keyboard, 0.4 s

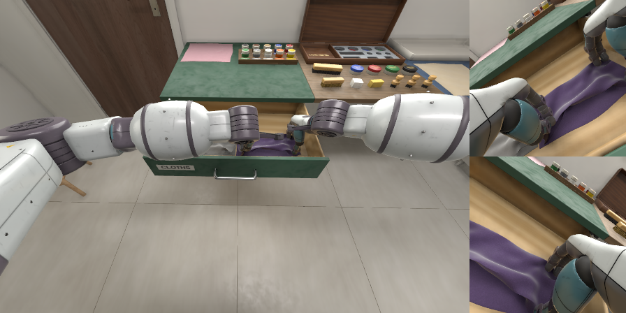R 242 529 489, 0 100 1, 2 -1 100, 67, tips 22 14 153, 30 101 155, 6 102 154. L 44 518 439, 0 100 -2, -2 -2 -100, 0, tips 22 -66 147, 33 -72 154, 6 -69 151. Base. Camera 1224, 0 79 62, 100 0 0

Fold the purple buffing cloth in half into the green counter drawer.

R> s5 z8 thumb 0 1 0 index -1 -1 0 middle 0 1 0
